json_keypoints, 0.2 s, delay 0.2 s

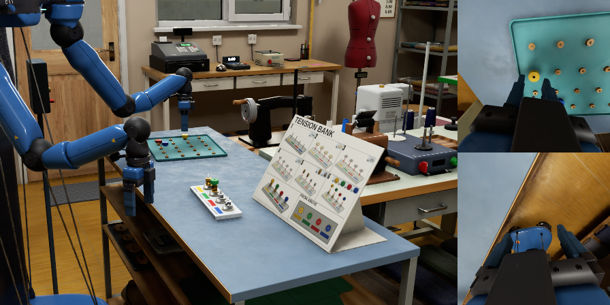R 556 -139 47, 0 0 -100, 0 -100 0, 94. L 306 689 60, 0 0 -100, 40 -92 0, 37. Base. Camera 1311 -1420 652, -34 90 -29, 93 36 1
{"right": {"points": [555.7, -139.4, 167.1, 555.7, -82.4, 47.1, 555.7, -196.4, 47.1]}, "left": {"points": [306.1, 688.6, 180.5, 317.8, 662.9, 60.4, 294.9, 715.2, 60.6]}, "base": [0.0, 0.0, 0.000]}

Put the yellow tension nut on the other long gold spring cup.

{"right": {"points": [555.7, -139.2, 167.1, 555.7, -82.3, 47.1, 555.7, -196.3, 47.2]}, "left": {"points": [305.9, 687.9, 170.3, 317.7, 662.2, 50.2, 294.8, 714.5, 50.4]}}
